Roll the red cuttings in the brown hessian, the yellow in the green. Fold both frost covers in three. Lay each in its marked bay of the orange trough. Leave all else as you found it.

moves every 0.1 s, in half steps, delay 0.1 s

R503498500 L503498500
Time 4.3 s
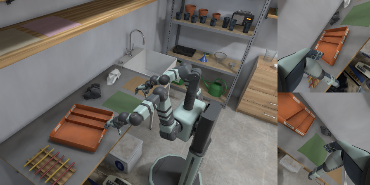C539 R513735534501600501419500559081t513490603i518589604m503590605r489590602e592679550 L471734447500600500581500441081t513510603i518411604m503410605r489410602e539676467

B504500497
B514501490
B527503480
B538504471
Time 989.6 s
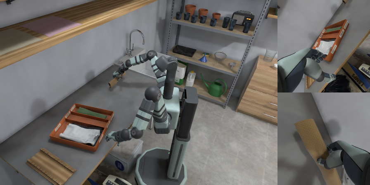C539 R455779647506598518405500532012t513529603i517554605m503553605r489550602e536695622 L471755441492599506580510441060t512497604i518425605m503424605r489424602e528665453

B500500501
R501498499 B500500502
B500500504
B500500506
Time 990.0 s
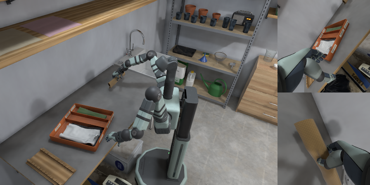C539 R454779646506598518405500531012t513529603i517554605m503553605r489550602e535695621 L471755440491599506581510442060t512497604i518425605m503424605r489424602e528665452

B500500508
B500500510
B500500512
B500500514
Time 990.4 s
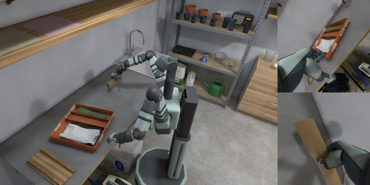C539 R450779643506598518404500529012t513529603i517554605m503553605r489550602e533695621 L473755438491599506582510444060t512497604i518425605m503424605r489424602e529665451

B500500515
B500500516
B500500517
B500500517
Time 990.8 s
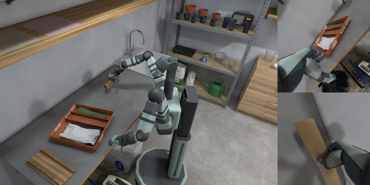C539 R444779637505598518403500525012t513529603i517554605m503553605r489550602e528695619 L476755433491599505585510448060t512497604i518425605m503424605r489424602e532665449

B500500517
B500500517
B500500516
B500500515
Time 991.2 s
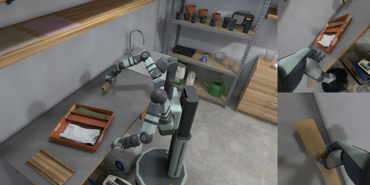C539 R438779631504598518402500519012t513529603i517554605m503553605r489550602e522695616 L481755428491599505587510452060t512497604i518425605m503424605r489424602e535665447

B500500513
B500500512
B500500510
B500500508
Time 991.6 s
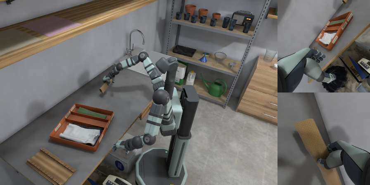C539 R433779625503598518401500516012t513529603i517554605m503553605r489550602e518695614 L484755425491599505589510456060t512497604i518425605m503424605r489424602e538665446

B500500506
B500500504
hold
B500500502
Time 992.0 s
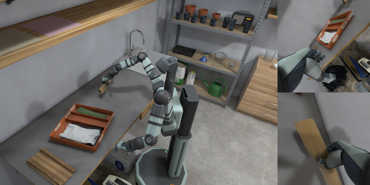C539 R431779623503598519401500514012t513529603i517554605m503553605r489550602e516695613 L485755423491599504590510457060t512497604i518425605m503424605r489424602e539665445

B500500505
B500500509
B500500511
B500500513
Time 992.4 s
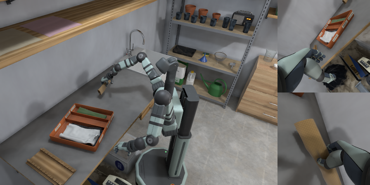C539 R429779620502598518401500512012t513529603i517554605m503553605r489550602e514695612 L487755422490599504591510459060t512497604i518425605m503424605r489424602e540665445

B500500515
B500500516
B500500516
B500500515
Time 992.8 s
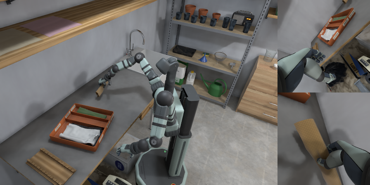C539 R424779614502598519400500508012t513529603i517554605m503553605r489550602e510695609 L491755418490599504592510463060t512497604i518425605m503424605r489424602e543665443

B500500513
B500500511
B500500508
B500500505
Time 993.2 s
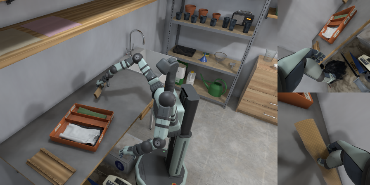C539 R421779608501598519400500504012t513529603i517554605m503553605r489550602e506695607 L495755415490599503594510467060t512497604i518425605m503424605r489424602e546665442

hold
hold
hold
R500494489500496500500
R500490477500490500500
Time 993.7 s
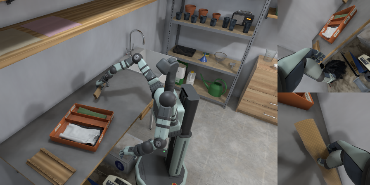C539 R420779607501598519400500503012t513529603i517554605m503553605r489550602e505695606 L495755415490599503594510467060t512497604i518425605m503424605r489424602e546665442

R499486465500484500500
R498482458501480501500
R498482455501478501500
R498482452500478500500
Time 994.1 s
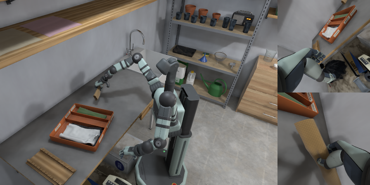C539 R419776599498598519400500491012t513530603i517554605m503553605r489550602e505694605 L495755414490599503594510467060t512497604i518425605m503424605r489424602e546665442

R497482450500478500500
R497484450500476500500
R497486450500476500500
R498486452500476500500
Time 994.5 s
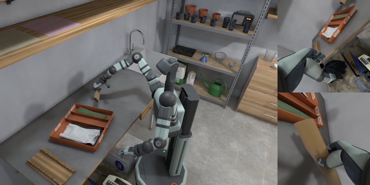C539 R418773589495598518404500473012t513530603i517554605m503553605r489550602e505692602 L495755414490599503594510467060t512497604i518425605m503424605r489424602e546665442

R498486452499478501500
R498486452499478501500
R498488452500476500500
R496490453500476500500
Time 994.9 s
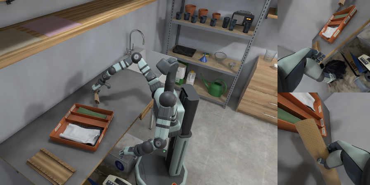C539 R417771578492598517410500457012t513530603i517554605m503553605r489550602e504690600 L495755414490599503594510467060t512497604i518425605m503424605r489424602e546665442

R495492452500478500500m500498499
R498492452500478500500
R498494452501478501500
R496494453500476503500
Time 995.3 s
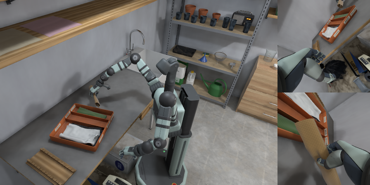C539 R415769566489598516420500440011t513530603i517554605m503553605r489550602e501690595 L495755414490599503594510467060t512497604i518425605m503424605r489424602e546665442

R496496453499476501500m500499500
R498498452500476500500
R498498452500478500500
R496498453500478500500e479512484
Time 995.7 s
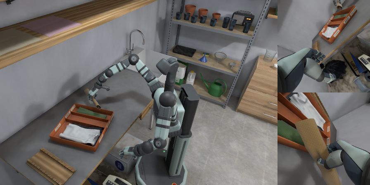C539 R414769557487598513430500429011t513530603i517554605m503553605r489550602e498690593 L495755414490599503594510467060t512497604i518425605m503424605r489424602e546665442

R496498453500476500500r500499500
R498498455500478500500
R499500453500478500500
R498500452499476501500
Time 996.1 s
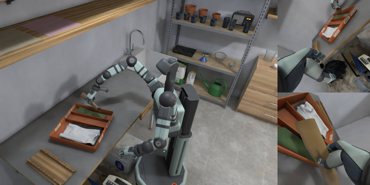C539 R413769547485598511443500418011t513530603i517554605m503553605r489550602e494692589 L495755414490599503594510467060t512497604i518425605m503424605r489424602e546665442

R496500453499476501500
R496500453500478500500
R498500455501478501500
R498502455501478501500
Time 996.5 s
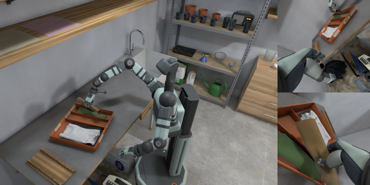C539 R412770536483598508458500409011t513530603i517554605m503553605r489550602e490694583 L495755414490599503594510467060t512497604i518425605m503424605r489424602e546665442

R496502453500476500500
R498504455500478500500
R499506456499478501500
R499506459499480501500
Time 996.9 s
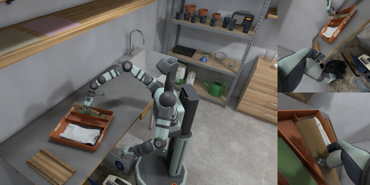C539 R411771525481598505477500403011t513530603i517554605m503553605r489550602e485698576 L495755414490599503594510467060t512497604i518425605m503424605r489424602e546665442

R499504467500484500500
R499502476500488500500
R500500489500492500500
hold
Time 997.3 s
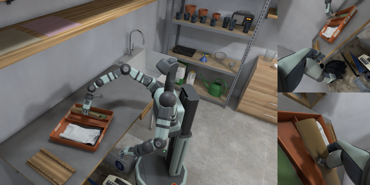C539 R410772519481598503486500401011t513530603i517554605m503553605r489550602e483701572 L495755414490599503594510467060t512497604i518425605m503424605r489424602e546665442

R503498500
hold
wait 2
R503498503
R501498504
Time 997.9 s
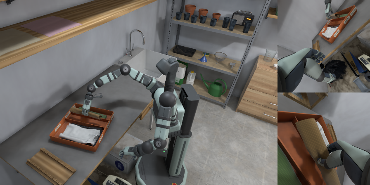C539 R410772519481598503487500401011t513530603i517554605m503553605r489550602e482701571 L495755414490599503594510467060t512497604i518425605m503424605r489424602e547665442

hold
hold
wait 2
R503500500
R503504500
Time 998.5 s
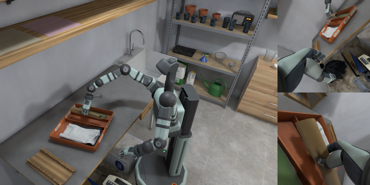C539 R410773520481598503486500401011t513530603i517554605m503553605r489550602e482701572 L495755414490599503594510467060t512497604i518425605m503424605r489424602e546665442

R503506500
R503508500
R501510499
R501510499
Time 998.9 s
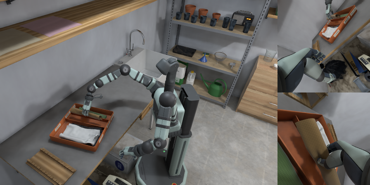C539 R410774519481598503486500401011t513530603i517554605m503553605r489550602e482702572 L495755414490599503594510467060t512497604i518425605m503424605r489424602e546665442

R501510499
R503508500
R503508500
R503510500
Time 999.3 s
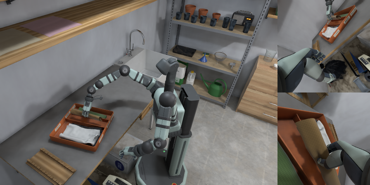C539 R410777519481598503487500401011t513530603i517554605m503553605r489550602e481703571 L495755414490599503594510467060t512497604i518425605m503424605r489424602e546665442

R503510500
R503510500
R503510500
R503510500
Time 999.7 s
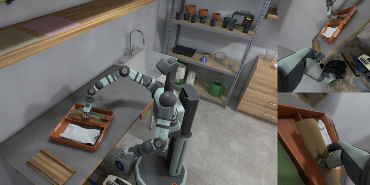C539 R410779519481598503486500401011t513530603i517554605m503553605r489550602e481704571 L495755414490599503594510467060t512497604i518425605m503424605r489424602e546665442

R501508501
R500508500
R501510499
R503510500
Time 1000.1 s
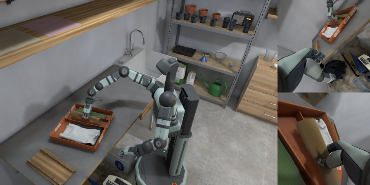C539 R410782518481598503487500401011t513530603i517554605m503553605r489550602e480706570 L495755414490599503594510467060t512497604i518425605m503424605r489424602e547665442

R503508500
R501508501
R501510501
R501510501
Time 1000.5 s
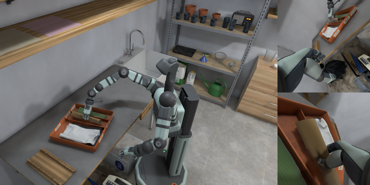C539 R410784518481598503487500401011t513530603i517554605m503553605r489550602e479707570 L495755414490599503594510467060t512497604i518425605m503424605r489424602e547665442

R503510500500502500500
R503510500
R503510500
R501508501
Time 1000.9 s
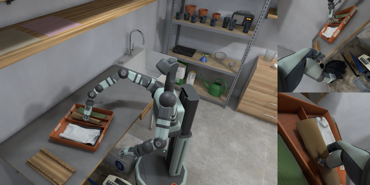C539 R410787518482598503486500401011t513530603i517554605m503553605r489550602e479708570 L495755414490599503594510467060t512497604i518425605m503424605r489424602e547665442

R501508501
R501508501
R503510500
R503508500
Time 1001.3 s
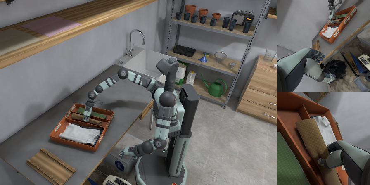C539 R410789518481598503486500401011t513530603i517554605m503553605r489550602e478709570 L495755414490599503594510467060t512497604i518425605m503424605r489424602e547665442

R504508501
R503506503
R504506504
R501506504
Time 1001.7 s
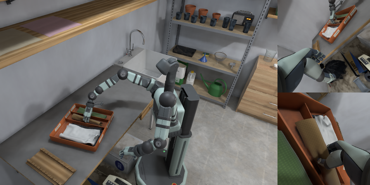C539 R410791519481598503486500401011t513530603i517554605m503553605r489550602e478711570 L495755414490599503594510467060t512497604i518425605m503424605r489424602e547665442

R501506504
R503502503
R503500503
hold
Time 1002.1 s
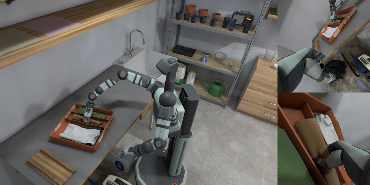C539 R410793519482598503486500401011t513530603i517554605m503553605r489550602e477711570 L495755414490599503594510467060t512497604i518425605m503424605r489424602e547665442

hold
R503500500
hold
Rt500503500
